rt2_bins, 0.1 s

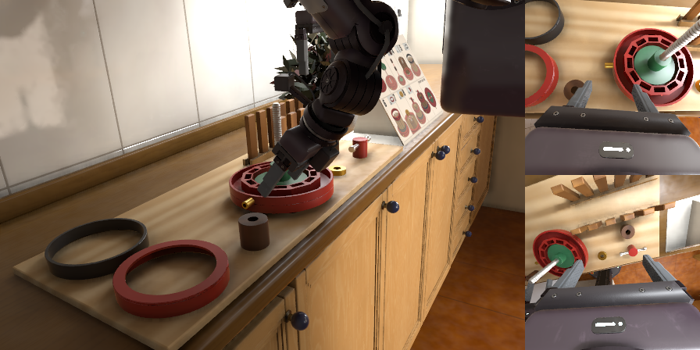R 471 -259 244, 0 0 -100, -17 -99 0, 110. L 381 76 99, 63 -6 -77, -9 -100 1, 74. Base. Camera 12 644 360, 55 -76 -35, -83 -56 -7

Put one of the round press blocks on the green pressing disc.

0 128 128 128 128 128 128 0 124 144 125 129 132 128 76 128 128 128
